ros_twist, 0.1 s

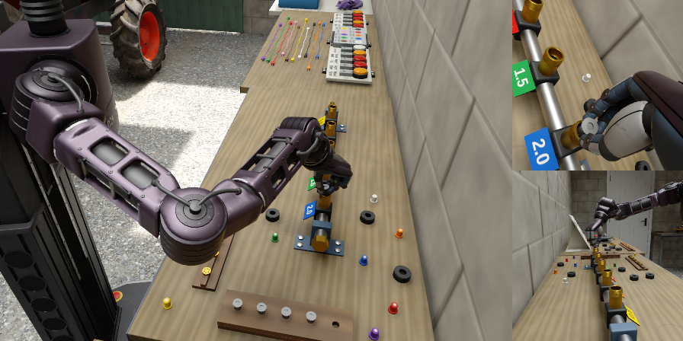R 566 -125 963, -2 5 -100, 94 34 0, 7, tips 13 28 105, 21 49 106, 5 45 104, -8 34 50, -18 34 45. Base. Camera 330 -749 1495, 10 80 -60, 99 -13 0

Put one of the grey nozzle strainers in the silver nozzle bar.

twist: {linear: {x: -0.001, y: -0.002, z: -0.008}, angular: {x: 0.00, y: 0.00, z: 0.00}}
gripper: {position: 0.000}
thumb: {thumb_x: -0.010, thumb_y: -0.030, thumb_z: 0.010}
index: {index_x: 0.010, index_y: 0.030, index_z: 0.010}
middle: {middle_x: 0.000, middle_y: 0.000, middle_z: 0.000}
ring: {ring_x: 0.000, ring_y: 0.000, ring_z: 0.000}
little: {little_x: 0.000, little_y: 0.000, little_z: 0.000}
cmd_vel: {linear: {x: 0.000, y: 0.000}, angular: {z: 0.00}}
